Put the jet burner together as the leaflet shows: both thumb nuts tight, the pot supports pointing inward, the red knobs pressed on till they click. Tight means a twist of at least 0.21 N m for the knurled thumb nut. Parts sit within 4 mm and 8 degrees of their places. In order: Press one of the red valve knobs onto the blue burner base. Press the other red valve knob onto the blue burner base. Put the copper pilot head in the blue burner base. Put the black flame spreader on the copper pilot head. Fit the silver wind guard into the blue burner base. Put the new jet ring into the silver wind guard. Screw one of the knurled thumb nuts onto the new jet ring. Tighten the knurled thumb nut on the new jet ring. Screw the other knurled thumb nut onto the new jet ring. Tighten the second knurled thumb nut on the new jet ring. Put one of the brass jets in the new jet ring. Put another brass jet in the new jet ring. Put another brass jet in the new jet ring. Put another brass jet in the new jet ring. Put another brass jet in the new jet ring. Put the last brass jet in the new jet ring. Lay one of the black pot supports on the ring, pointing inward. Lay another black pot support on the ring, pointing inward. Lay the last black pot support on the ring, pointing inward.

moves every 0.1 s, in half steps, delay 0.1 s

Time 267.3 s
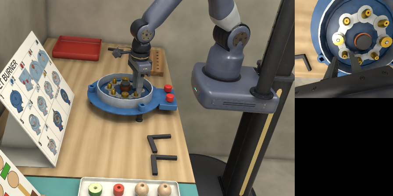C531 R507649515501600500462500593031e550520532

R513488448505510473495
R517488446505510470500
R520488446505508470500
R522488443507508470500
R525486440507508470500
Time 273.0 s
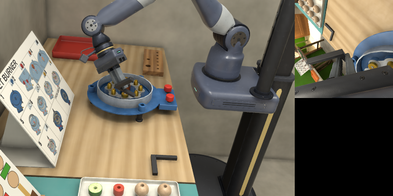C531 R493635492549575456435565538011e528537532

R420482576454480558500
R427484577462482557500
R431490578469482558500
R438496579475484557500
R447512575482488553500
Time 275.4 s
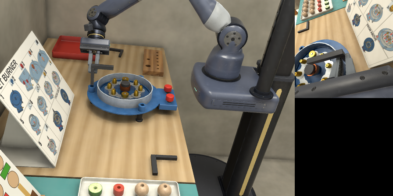C531 R464640525502571430400500497011e523540559

R503512500
R503508503
hold
R503498500
hold
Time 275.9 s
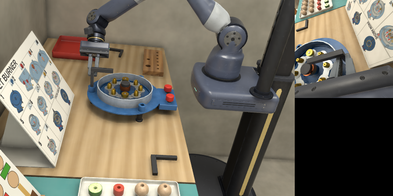C531 R464643525502571429400499496011e522542559

R503498500
R502504501
R502512501
R502514501
R502512501
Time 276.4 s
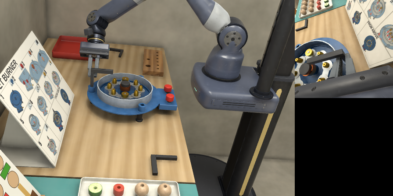C531 R464645525503571429400499496011e521543559

R502510501
R502508501
hold
hold
R503502500500500500515
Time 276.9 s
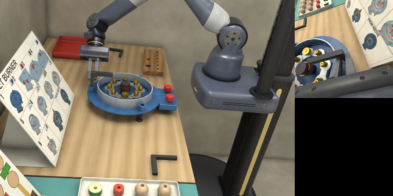C531 R464647525503571429400499496011e520544559

R503502500500500500511
hold
hold
R502496504
R501482517
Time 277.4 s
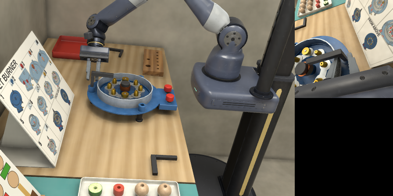C531 R464648525503571429400499496022e520545559

R498466533502500501506
R497464547
R495472559504502501500
R489492578506502502500
R484506596509502505500
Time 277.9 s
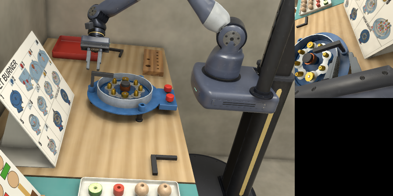C531 R463641537501572431400499497028e523542564

R484516615513504506500
R488518626516504506500
R493516633517504504500
R500516631516504503500
R507516631517504501500
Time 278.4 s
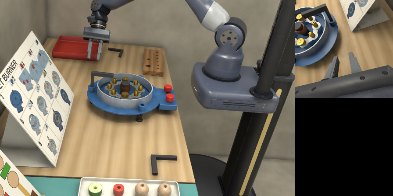C531 R460645566497580440400495499028e524546578

R513516634517504501500
R518514633517506501500
R525514631517506499500
R532512626517506499500
R535512626517506499500
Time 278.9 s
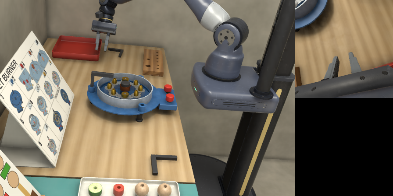C531 R465650605494588454400495503028e527551592

R540510620515506497500
R540508605514504496500
R537506589513504498500
R535506574511504496500
R536506569511504496500
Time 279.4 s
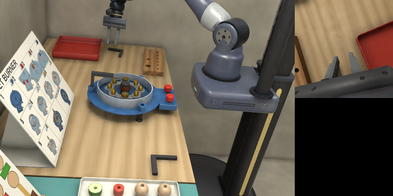C531 R475653634494594465400497507028e533556604

R538508569510504498500
R541512569508504496500
R539514565508504496500
R530518549508504496500
R521518531
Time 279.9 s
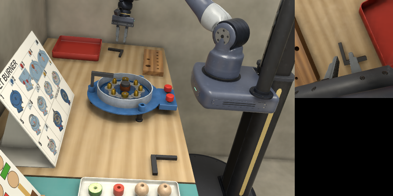C531 R485655651496596472401499511028e538560612

R511516512
R505510504
hold
R501500498
hold
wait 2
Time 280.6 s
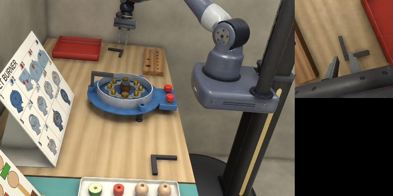C531 R487659655497597474401500511028e538562614

hold
R500498497
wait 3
R501514493
R500530487
R500540484501502498500
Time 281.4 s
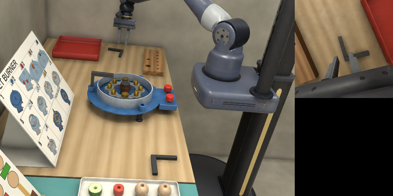C531 R487660654497597474401500512028e538563614

R500542487
R501538490
R500526494
R500514497
R501506498
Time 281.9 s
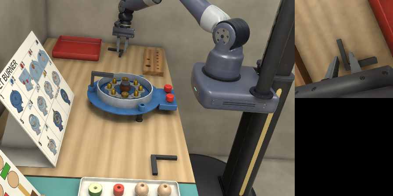C531 R487671652498597475401501512028e536567614

hold
hold
R501500498502500501472
hold
hold
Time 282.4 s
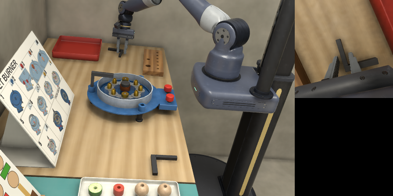C531 R487672651497597475401500512023e536568614

hold
hold
hold
R502490501
R502478501
R501462498
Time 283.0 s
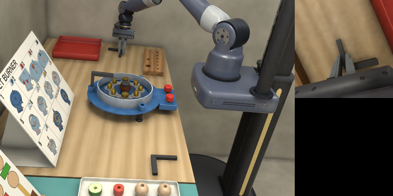C531 R487671652497597475401500512012e536567614

R501448498
R501446498
R501458498
R503476497
R501486498
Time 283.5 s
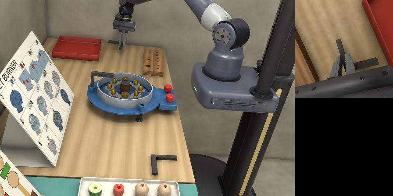C531 R487661652497597475401500512012e537560612

hold
hold
hold
R501476496498500499500
R505452488500500494500
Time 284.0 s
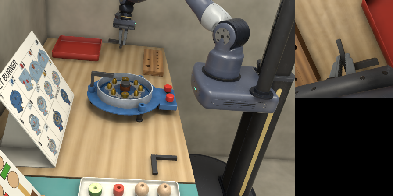C531 R487659651497597475401500512012e538560612

R518442457505502478500
R532448425511502459500
R546474405518502447500
R560498398526502441500
R571512400539496439500
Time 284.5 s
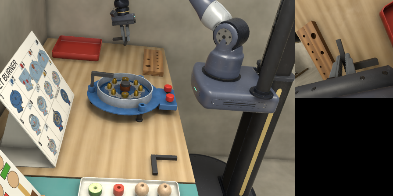C531 R494649635527595484406530516012e535549601

R577512408550490440500
R578502420564482449500
R575488427574472455500
R562472439580460468500
R541462451580450483500
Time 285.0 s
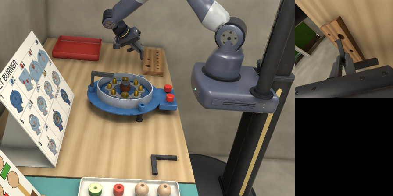C531 R513649613565565539424558530012e525544577

R519454456575440498500
R500450453566432509500
R484452447553424518500
R473454436542418525500
R469462422525416529500
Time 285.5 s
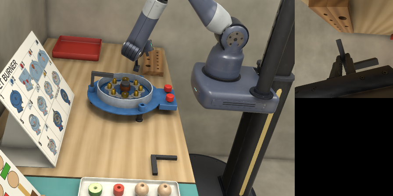C531 R513637599517524596408538507012e522541547

R468470410512416529500
R477480410501424524500
R485488409493430520500
R497500411486436514500
R505508407481436510500
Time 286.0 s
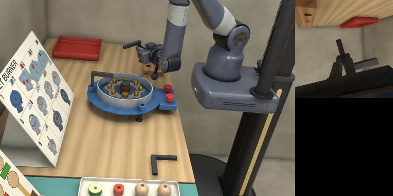C531 R507631574445515582420517443012e530538524

R514518412478442505500
R522528422476450501500
R518532447483466499500
R512530473490484499500
R504522493496494499500
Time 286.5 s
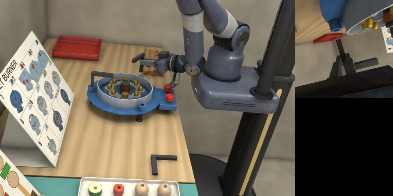C531 R511637554415525547452502412012e534544508

R501512498
hold
R500500503
hold
hold
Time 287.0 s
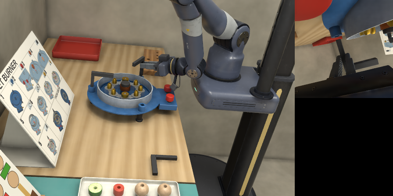C531 R511640553415526545454501411012e532549506

hold
hold
R502500504
hold
R502500504
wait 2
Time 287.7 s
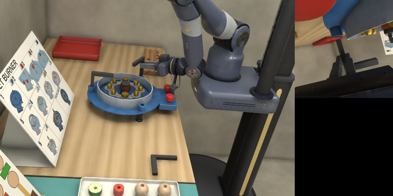C531 R511640554415526545454501411012e531549506

hold
R500502503499500502500
R500506503
R500512503
R502514501
R502510501
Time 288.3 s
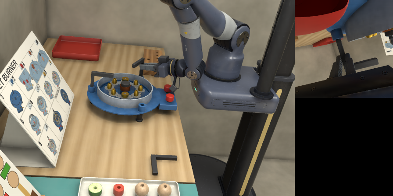C531 R511642554414526545454500411012e530552505

hold
hold
hold
R502502501
R502506501
hold
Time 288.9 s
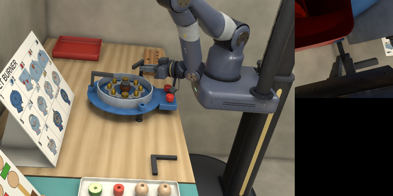C531 R511644554414526545454500411012e528554505

hold
hold
R502484501
R503468503
R503466503
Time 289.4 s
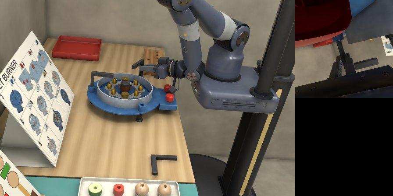C531 R511642554414526545454500411012e529554505

R502472501
R502480501
R502488501
hold
hold
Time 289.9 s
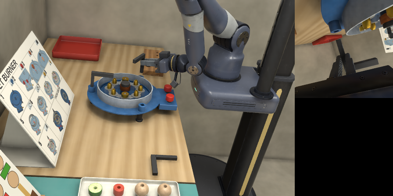C531 R511637554414526545454500411012e533545508

hold
R500510500
R500524500
R500526503
R500518503
R502508501
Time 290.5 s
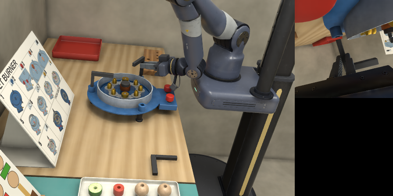C531 R511641554414526545454500411012e530551506

R502502501
hold
hold
R502490501
R502482501
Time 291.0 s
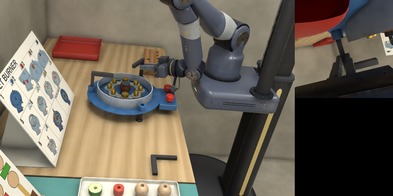C531 R511642554414526545454500411012e529552505

R502484501
R502490501
hold
R500496503
hold
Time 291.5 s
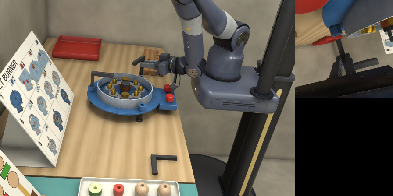C531 R511639554414526545454500411012e532548506

hold
R502498501
Re507494504
Re515490510
Re520488514
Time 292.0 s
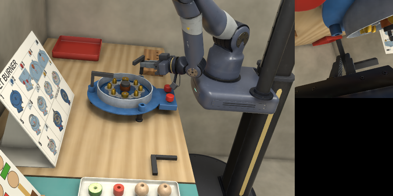C531 R511639554415526545454500411012e532547507

Re520488514
R502498501
Re509496505
hold
hold
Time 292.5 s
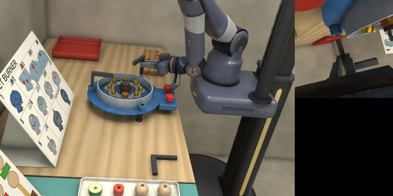C531 R511639554414526545454500411012e536545510

hold
hold
R499508502
R497516503
R499514502
R502506501
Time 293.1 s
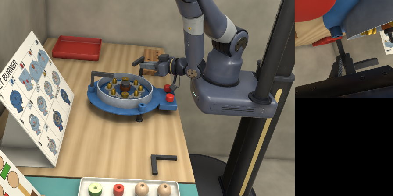C531 R511641554414526545454500411012e534548509

R502506501
R500510503
R500508503
hold
hold
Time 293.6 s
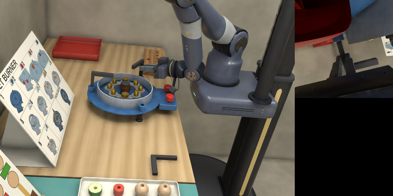C531 R511643554414526545454500411012e532551508

R502506501
R502512501
R502514501
R502514501
R502512501
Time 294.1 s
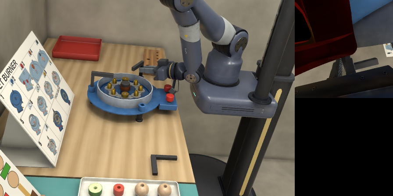C531 R511646554414526545454500411012e531555506

R500510503
hold
R502502501
hold
hold
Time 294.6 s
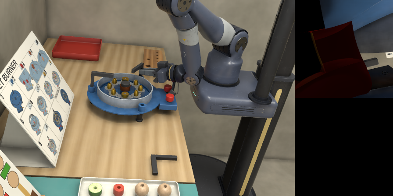C531 R511648554414525545454500411012e529558505

R502502501500500497514
R502502501500500497511
hold
R500500503
R507498498
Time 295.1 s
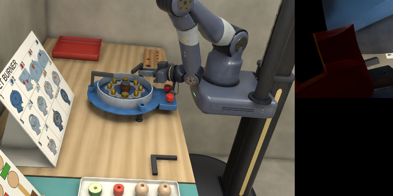C531 R511648554415526545454501411023e529558505

R523494488
R534488482500500500506
R540482481
R530472486
R515460489
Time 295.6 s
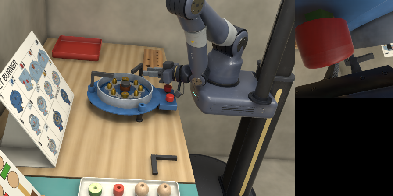C531 R517646550415526545454501411029e538556496

R501442493502504501500
R494422498506508502500
R489416504513516500500
R488416508519526496500
R492442504521540484500
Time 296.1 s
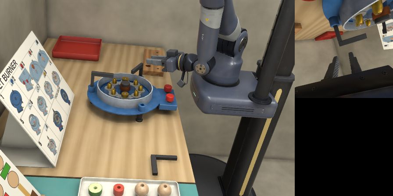C531 R517629549417523552448505415029e556532507

R498478493522552471500
R505512475521558457500
R517538455512560442500
R528554430499554433500
R535562406485548425500
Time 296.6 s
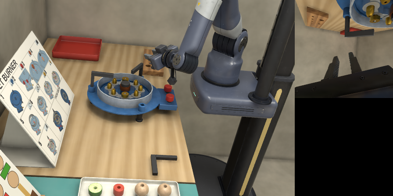C531 R517623545453528583424535445029e560527513

R535560393474538423500
R532554385463528426500
R528546377456518431500
R523534373451512437500
R518524371447506442500
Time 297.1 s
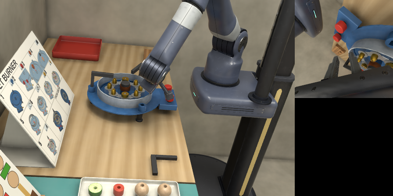C531 R525640513519560578450574455029e550537505

R513516370441500445500
R511506373440496450500
R507498380441494455500
R503496388440492462500
R501494391439490467500
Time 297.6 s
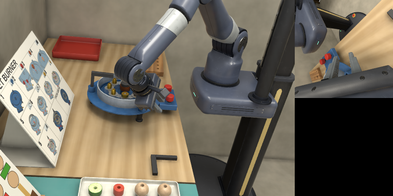C531 R528643478552575541484556419029e544546500

R498500391438488468500
R495514394438488471500
R496538418447490479500
R499568457469494490500
R503576487488498495500
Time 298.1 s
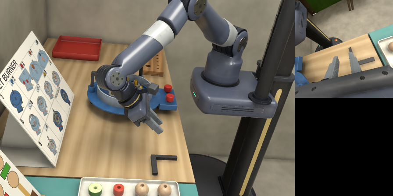C531 R526646449569572507504506400029e537558495

R503560500
R502536504
R503520505
R503510505
hold
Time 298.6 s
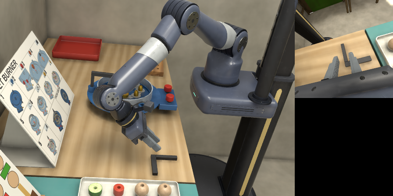C531 R527659447571571504505500400029e534567492

hold
hold
R509510502
R517524504
R523536504
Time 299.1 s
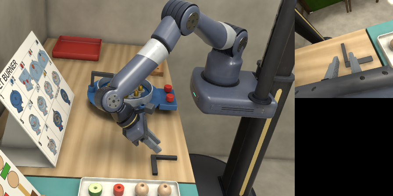C531 R528662448571571504505500400029e534568492

R523538504
R514530502499500502500
R506520502
R503512503
R502508501
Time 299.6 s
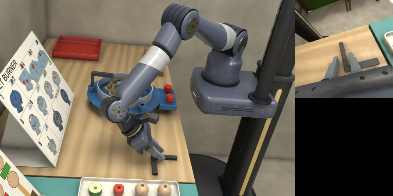C531 R531670448570571504505500400029e534571490

hold
R500500503
R500498503500500500472
hold
R502498501
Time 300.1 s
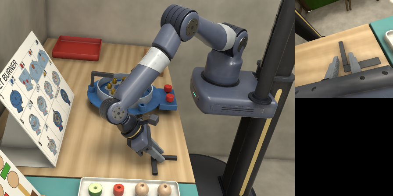C531 R531671448570571504505500400023e534572490

hold
hold
hold
R502496501
R502486501
R502470501
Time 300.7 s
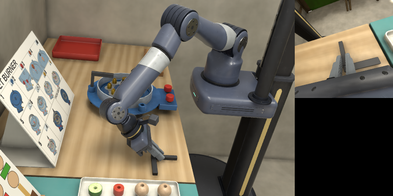C531 R531670448570571504505500400011e534572490

R503454503
R502446501
R502454501
R500468503
R500482503
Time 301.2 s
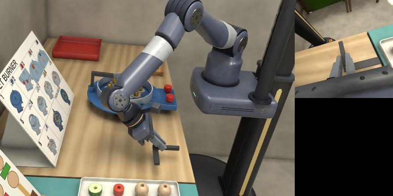C531 R531659448570571504505500400011e536564492

hold
R502498501
hold
R500496503502502501500
R497484510512510502500
R492474519521518502500
